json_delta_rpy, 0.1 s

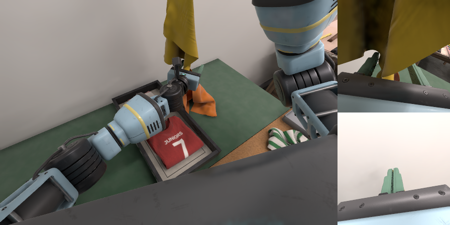R 588 -191 1387, 94 31 -11, 31 -95 -1, 2. L 619 -247 1023, 78 -62 -7, -63 -78 0, 69. Base. Head -15 52. Camera 130 -20 1398, 59 -16 -79, -26 -97 0

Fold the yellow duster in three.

{"right": {"grip": 0.00}, "left": {"position": {"x": -0.3, "y": 0.8, "z": 0.1}, "grip": 0.27}}
